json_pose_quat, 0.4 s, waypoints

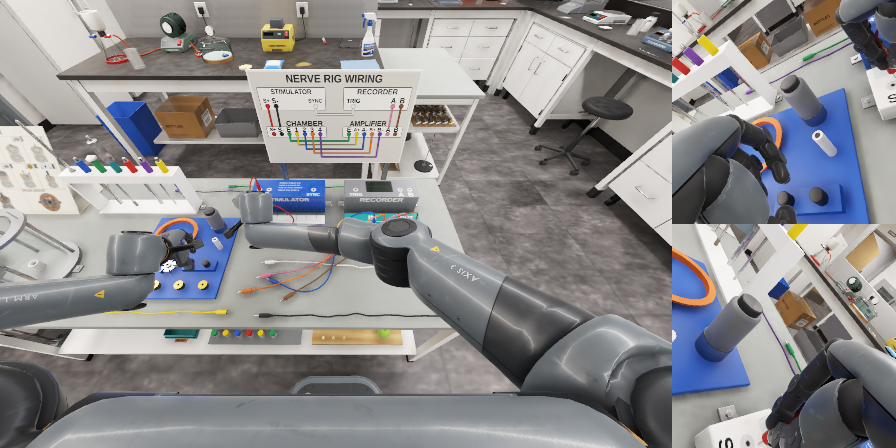R 606 272 84, 22 3 -98, 75 63 18, 0, tips 15 38 123, 23 46 123, 6 58 126, -14 43 56. L 439 389 111, -1 0 -100, -89 -46 1, 9, tips 17 -28 108, 25 -64 109, 6 -44 75, -13 -40 66. Base. Head 0 52. Camera 125 0 662, 62 0 -79, 0 -100 0
{"right": {"position": [0.606, 0.272, 0.084], "rotation": [0.093, 0.424, 0.899, 0.059], "gripper": 0.000, "thumb": [0.015, 0.038, 0.123], "index": [0.023, 0.046, 0.123], "middle": [0.006, 0.058, 0.126], "ring": [-0.014, 0.043, 0.056]}, "left": {"position": [0.439, 0.389, 0.111], "rotation": [0.004, 0.855, -0.519, -0.005], "gripper": 0.009, "thumb": [0.017, -0.028, 0.108], "index": [0.025, -0.064, 0.109], "middle": [0.006, -0.044, 0.075], "ring": [-0.013, -0.040, 0.066]}, "base": [0.000, 0.000, 0.000], "head": [0.000, 0.907]}

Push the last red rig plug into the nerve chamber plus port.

{"right": {"position": [0.602, 0.274, 0.080], "rotation": [0.078, 0.427, 0.898, 0.079], "thumb": [0.019, 0.058, 0.116], "index": [0.023, 0.041, 0.121], "middle": [0.006, 0.043, 0.120], "ring": [-0.013, 0.042, 0.056]}, "left": {"position": [0.438, 0.390, 0.110], "rotation": [0.008, 0.855, -0.519, -0.005], "thumb": [0.018, -0.028, 0.108], "index": [0.026, -0.064, 0.109]}}
